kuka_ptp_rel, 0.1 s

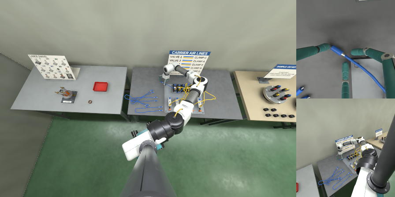R joints 66 69 -91 72 -90 64 -24, 506 -504 20, 3 2 -100, -90 -44 -3, 45, tips 0 -47 200, 18 10 199, -18 10 199. Torso joints 499. Base. Head -28 69. Camera 25 -38 1138, 32 -16 -93, -46 -89 0

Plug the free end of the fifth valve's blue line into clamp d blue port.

GRIP(38.0)
SET_index({index_x -2.9, index_y -1.9, index_z 0.0})
SET_middle({middle_x 3.5, middle_y -1.5, middle_z 0.0})
